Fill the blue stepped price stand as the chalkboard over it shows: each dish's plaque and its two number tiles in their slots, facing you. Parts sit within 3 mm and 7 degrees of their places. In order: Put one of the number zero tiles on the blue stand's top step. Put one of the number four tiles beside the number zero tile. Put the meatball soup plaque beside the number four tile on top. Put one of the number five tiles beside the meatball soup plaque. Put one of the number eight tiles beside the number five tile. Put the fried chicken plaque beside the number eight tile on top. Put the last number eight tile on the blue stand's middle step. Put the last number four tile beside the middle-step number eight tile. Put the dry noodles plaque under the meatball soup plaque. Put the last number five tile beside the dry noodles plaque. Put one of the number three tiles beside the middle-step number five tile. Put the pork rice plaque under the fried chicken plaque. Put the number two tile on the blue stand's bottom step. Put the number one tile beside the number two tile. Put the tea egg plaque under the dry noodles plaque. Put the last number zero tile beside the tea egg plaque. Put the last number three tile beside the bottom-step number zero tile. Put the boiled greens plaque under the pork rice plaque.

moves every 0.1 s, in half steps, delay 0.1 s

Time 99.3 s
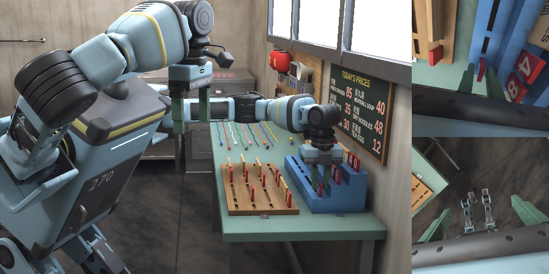C516 R491559467499600499459499409110e440529415 L581626543500600501600500502022e533577603

L500480500
L495460504
L478444520
L458444544
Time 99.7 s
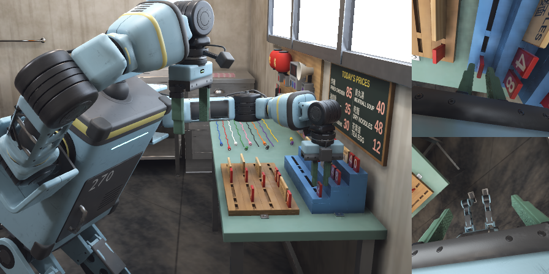C516 R491559467499600499459499409110e440529415 L580621544500600501600500502022e532574605

L440458561e475482579
L428478571e464490594
Re500500500 L421492576e458500595
L421498576e454504591
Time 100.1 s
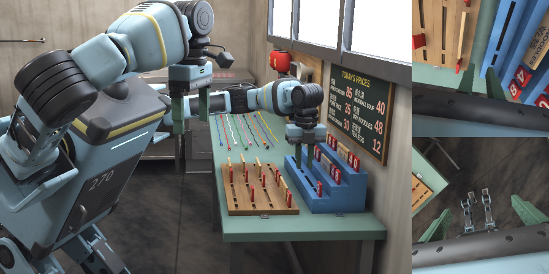C516 R491558467500600499460499409110e440529414 L567612558501600501600499502022e525572624

L420506578e448510586
L423504577e439504585
L423514576
L423524576
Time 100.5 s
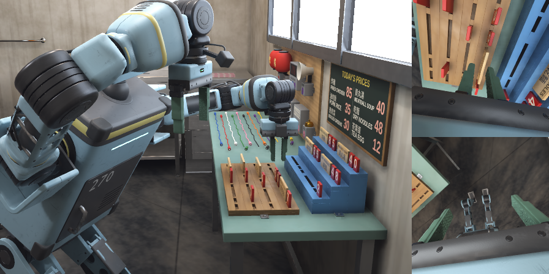C516 R491558467500600499459499409110e440529415 L552613572501600501600499502022e516573638

L426532575
L432542568
L447560552
L465570534
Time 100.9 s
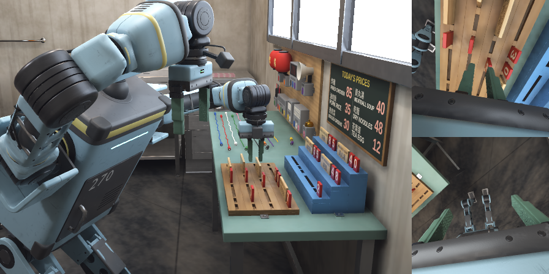C516 R491559467499600499459499409110e440529415 L535621589501600501600499502022e496575657

L483558516
L495538506
L499518502
hold
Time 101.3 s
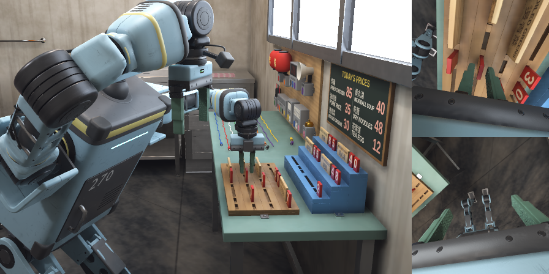C516 R491559467499600499459499409110e440529415 L531632593500600501600500502022e492576659

hold
hold
L501500498500500500478
hold
L502500501
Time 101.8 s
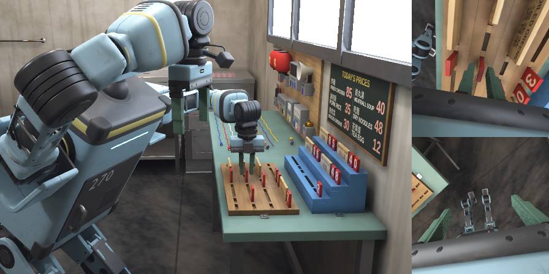C516 R491559467499600499459499409110e440529415 L531632593500600501600500502011e493576659

hold
hold
L500500500
L500488500
L500468500
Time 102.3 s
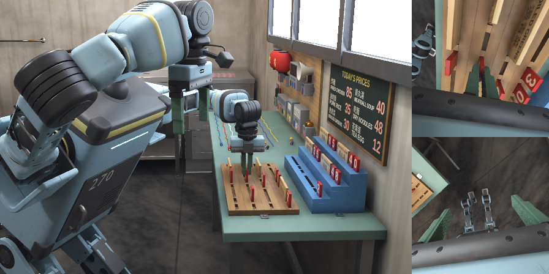C516 R491559467499600499459499409110e440529415 L531632593500600501600500502007e492576659

L508442493
L520418479
L539418459
Re498500499 L559438440e579486441
